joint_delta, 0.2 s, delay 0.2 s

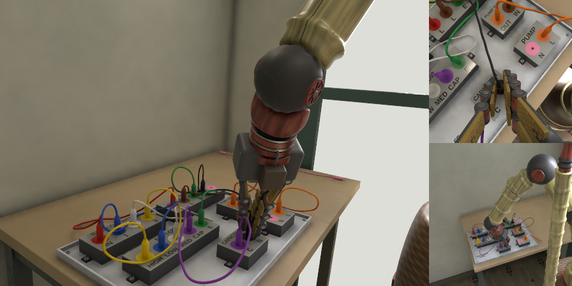R joints -54 16 17 116 -41 41 -52, 394 306 63, 32 -28 -90, -64 -77 1, 10. Torso joints 140. Camera 107 737 316, 65 -73 -22, -74 -67 6

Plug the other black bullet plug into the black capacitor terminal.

R500497500502500496499512
